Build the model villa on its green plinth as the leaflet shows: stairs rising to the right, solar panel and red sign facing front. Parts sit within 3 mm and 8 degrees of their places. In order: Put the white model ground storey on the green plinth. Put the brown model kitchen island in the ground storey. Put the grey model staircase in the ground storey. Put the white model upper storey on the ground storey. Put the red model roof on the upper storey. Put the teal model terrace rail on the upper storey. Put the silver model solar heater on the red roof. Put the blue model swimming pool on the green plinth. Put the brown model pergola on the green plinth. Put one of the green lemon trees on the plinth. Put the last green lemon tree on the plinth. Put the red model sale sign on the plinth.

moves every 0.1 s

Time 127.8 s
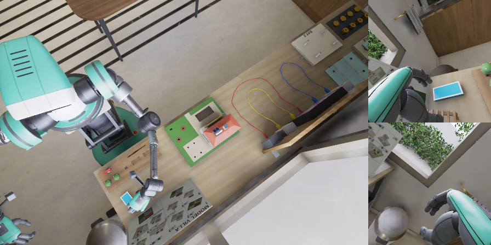C575 R337749200509598482556481419032t515523624i523570625m507571625r490540566l478539559e253714282 L439783227481598504560509579070t515496625i524411626m506411626r490460566l479461560e457766322

L462531478500511494500
L470535481500512494500
L478535485500512494500
L488529491500510495500
L494519494499507496500
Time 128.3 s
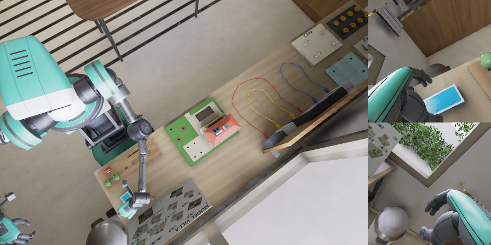C575 R337749200509598482556481419032t515523624i523570625m507571625r490540566l478539559e253714282 L427798220491599507574502567070t515496625i524411626m506411626r490460566l479461560e446764312

L499510498
L500504500500501499500
hold
hold
L499506501
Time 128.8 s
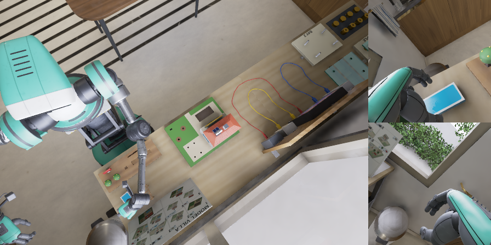C575 R337749200509598482556481419032t515523624i523570625m507571625r490540566l478539559e253714282 L427801219493600507576500565070t515496625i524411626m506411626r490460566l479461560e445764311

L498513502
L498518502
L498518502
L498517502
L499513501
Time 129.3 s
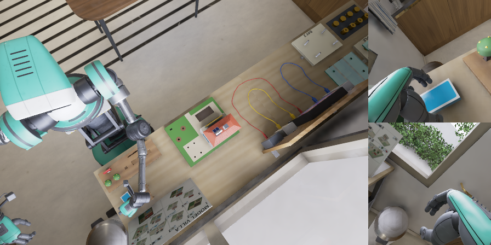C575 R337749200509598482556481419032t515523624i523570625m507571625r490540566l478539559e253714282 L426810220493599507576501565070t515496625i524411626m506411626r490460566l479461560e444767312

L500507500
hold
hold
Lt500498500i500501500m500503500
Lt500495500i500503500m500505500
hold
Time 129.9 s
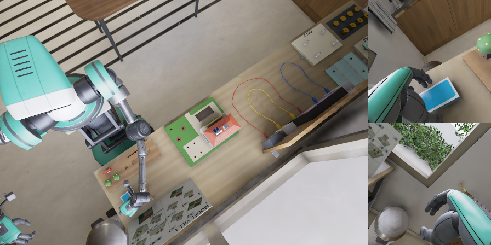C575 R337749200509598482556481419032t515523624i523570625m507571625r490540566l478539559e253714282 L426811220493599507576501565064t515493625i523413626m506415626r490460566l479461560e443768312

Lt500496500i500503500m500505500
Lt500496500i500503500m500505500
Lt500496500i500503500m500505500
Lt500496500i500503500m500506500
Lt500496500i500504500m500506500
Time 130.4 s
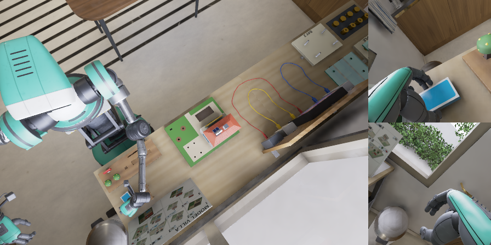C575 R337749200509598482556481419032t515523624i523570625m507571625r490540566l478539559e253714282 L426811220493599507576501565052t515487625i523417626m506422626r490460566l479461560e443768312

Lt500496500i500504500m500506500
Lt500501500i500504500m500501500
Li500505500
Li500505500
Li500506500
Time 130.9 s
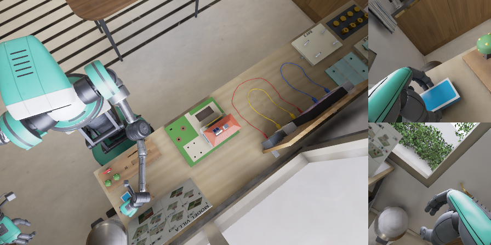C575 R337749200509598482556481419032t515523624i523570625m507571625r490540566l478539559e253714282 L426811220493599507576501565049t515488625i523424626m506424626r490460566l479461560e443768312

Li500506500
Lt500496500i500502499m500502499
Lt500489499i500504499m500505498r500500498l500500498
Lt501482498i499507498m500508498r500500497
Lt501481497i499509498m500508498r500500497l501500497
Lt502481497i499510498m500509498r500500497
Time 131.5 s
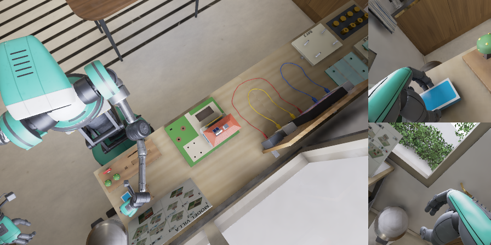C575 R337749200509598482556481419032t515523624i523570625m507571625r490540566l478539559e253714282 L426811220493599507576501565045t515486624i524426625m506426625r490460563l479461557e443768312

Lm500509498r500500497l501500497
Li499510498r500500497
Lr500500497l500500498
Lr500499497l500500498
L500498500
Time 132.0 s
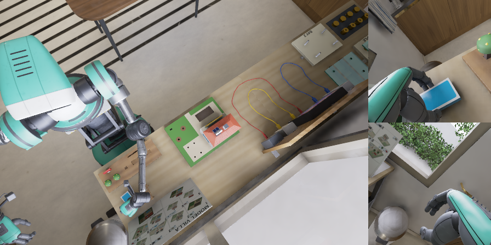C575 R337749200509598482556481419032t515523624i523570625m507571625r490540566l478539559e253714282 L426811220493599507576501565045t515486624i524426625m506426625r490460559l479461554e443768313

L500491501r500499498l500499498
L500482501
L502472501
L504464503r499499499l500499499
L510457510
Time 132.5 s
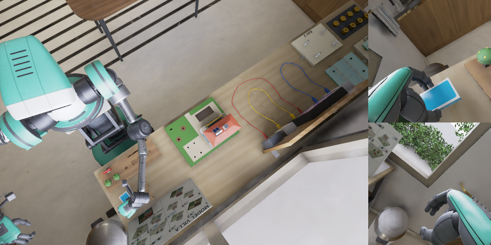C575 R337749200509598483556481419032t515523624i523570625m507571625r490540566l478539559e253714282 L427798221493600507576501565045t515486624i524426625m506426625r490459557l478459552e445766313

L517456518500499501500
L525464528500498501500r500498499l500499499e527499521
L531475536500497500500
L534486542501496500500
L533494544501494501500
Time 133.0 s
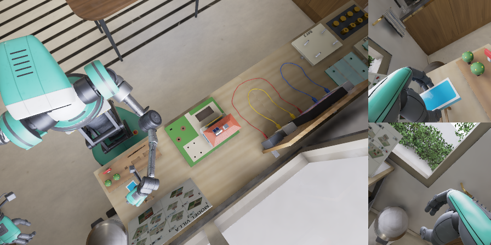C575 R337749200509598483556481419032t515523624i523570625m507571625r490540566l478539559e253713282 L442784238493600506573501569045t515486624i524426625m506426625r490457556l478458551e458767324

L532499546501493501500
L532502547501492501500
L531503547501492501500
L530504548501491500500
L529505548501490500500
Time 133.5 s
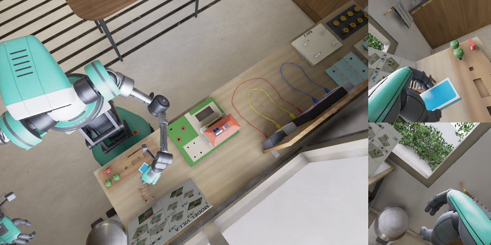C575 R337749200509598483556481419032t515523624i523570625m507571625r490540566l478539559e253713282 L457786261492600505561501579045t515486624i524426625m506426625r490457556l478458551e468774348

L530505548501489500500
L529505548500489501500
L529504549500488501500
L529504549501487501500
L529503548501486500500
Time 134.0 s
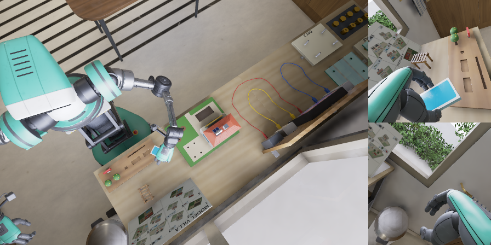C575 R337749200509598483556481419032t515523624i523570625m507571625r490540566l478539559e253713282 L473788286490599503543502590045t515486624i524426625m506426625r490457556l478458551e471774376

L529503548501486500500
L530503548501485500500
L531503547501484500500e486493544
L531502546501484500500e481502535
L532502546501483501500
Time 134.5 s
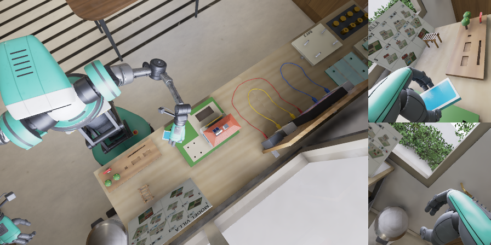C575 R337749200509598483556481419032t515523624i523570625m507571625r490540566l478539559e253713282 L488789310489599500516501599045t515486624i524427625m506426625r490457556l478458551e466770401

L534502545501482501500
L535503544501482501500
L536504542501481500500
L537504539502481500500
L539505537502480500500
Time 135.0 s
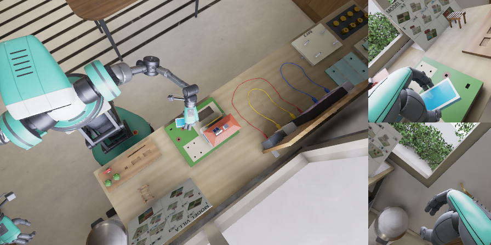C575 R337749200509598482556481419032t515523624i523570625m507571625r490540566l478539559e253713282 L507790331489599498483501599044t515486624i524427625m506426625r490457556l478458551e456775409

L540506534501480501500
L541508531501480501500
L543510526501481500500
L544511522501482500500
L540515516501484500500
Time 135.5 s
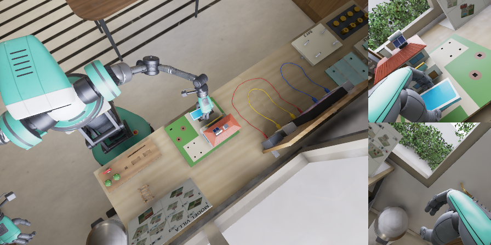C575 R337749200509598482556481419032t515523624i523570625m507571625r490540566l478539559e253713282 L528795344489599494452500588044t515486624i524426625m506426625r490457556l478458551e456775409

L532517510501487500500
L518519505
L507518501
L501512500500499499500
hold
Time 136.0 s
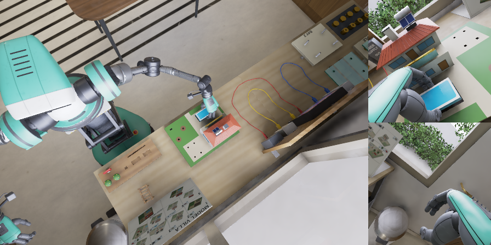C575 R337749200509598482556481419032t515523624i523570625m507571625r490540566l478539559e253713282 L535802346490599494444499583044t515486624i524426625m506426625r490457556l478458551e457775408

hold
L499501500
L499503500
L498504500501501500500
L498505500
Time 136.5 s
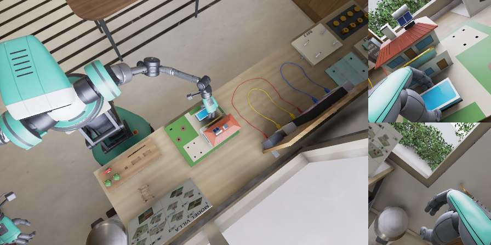C575 R337749200509598482556481419032t515523624i523570625m507571625r490540566l478539559e253713282 L535803346490599495444499583044t515486624i524426625m506426625r490457556l478458551e457776408

L499504500
L500503500
L500502500
L500502501
L500502501
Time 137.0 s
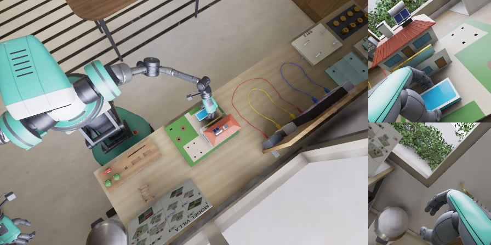C575 R337749200509598482556481419032t515523624i523570625m507571625r490540566l478539559e253713282 L535805346490599495445499583044t515486624i524426625m506426625r490457556l478458551e456776408

L500503500
L500503500
L500502500
L500502500
L499503500
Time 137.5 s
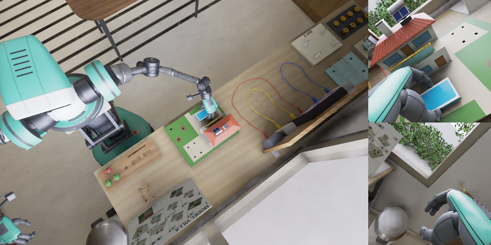C575 R337749200509598482556481419032t515523624i523570625m507571625r490540566l478539559e253713282 L535806346490599495445499583044t516486624i524427625m506426625r490457556l478458551e456776408

hold
hold
L500500500500500500500
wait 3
Lt501488498i500506499m500506498
Lt500497500i500501500m500501500
Lt500501500i500499500m500499500
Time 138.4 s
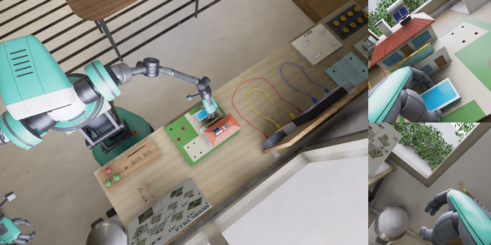C575 R337749200509598482556481419032t515523624i523570625m507571625r490540566l478539559e253713282 L535806346490599494444499583046t516487624i524426625m506427625r490457556l478458551e456777408

Lt500501500i500498500m500498500
Lt500501500i500498500m500498500
Lt500502500i500497500m500497500
Lt500506500i500492500m500490500r500501502l500501501
Lt499504500i500492500m500488501r500503504l501503503
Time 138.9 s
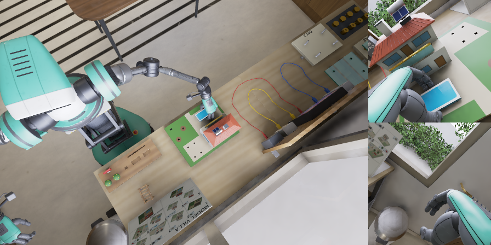C575 R337749200509598482556481419032t515523624i523570625m507571625r490540566l478539559e253713282 L535806346490599494444499583054t516491624i524421625m506422625r490457556l478458551e456777408

Lt499501500m500489501r500501505l500501504
Lt499498500m500493501r500501503l501501503
L500499500r500499504l501501505
L500496500
L500491500501500501500t500499500r500499503l500500504
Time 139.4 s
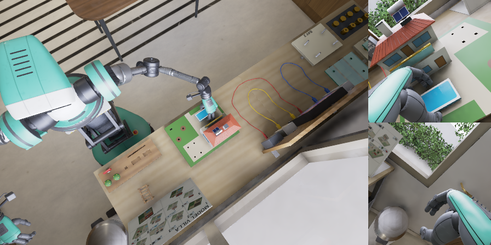C575 R337749200509598482556481419032t515523624i523570625m507571625r490540566l478539559e253713282 L535806346490599494444499583062t515491624i524416625m506411626r490458563l479461557e456777408

L501484500m500503500r500500502l500500502
L501480500
L501481500m500504499r500501501
L500486500
L500492500m500501500r500501501
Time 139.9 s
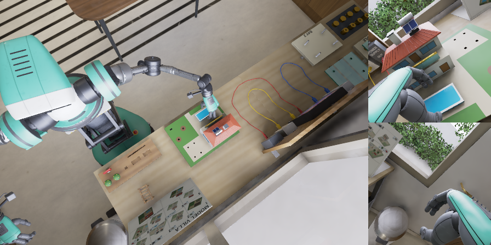C575 R337749200509598482556481419032t515523624i523570625m507571625r490540566l478539559e253713282 L535798347490599495444498583060t515491624i524416625m506416625r490459565l479461559e458774408

hold
hold
L502493504
L503486508
L501477506
